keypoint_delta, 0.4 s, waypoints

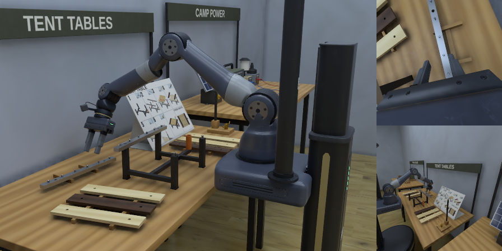R -359 469 1419, -25 86 -44, -84 3 54, 44. Base. Camera 563, 0 26 97, 100 0 0

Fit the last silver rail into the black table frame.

R479543476493500503494497504 B500500500
